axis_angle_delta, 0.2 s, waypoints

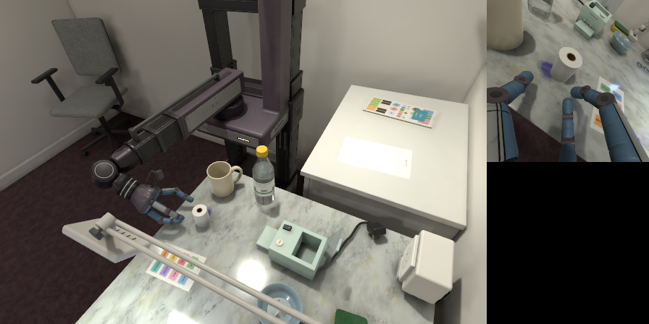R 563 152 37, -19 80 -57, 97 23 -1, 46, tips 0 -67 147, 12 7 146, -10 6 147. Camera 813 602 681, -58 -43 -69, -51 85 -10

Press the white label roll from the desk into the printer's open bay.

position: -0.5 2.8 0.0; rotation: -0.55 -0.56 0.62 0.3; gripper: 4.6; thumb: 0.0 0.0 0.0; index: 0.0 0.0 0.0; middle: 0.0 0.0 0.0
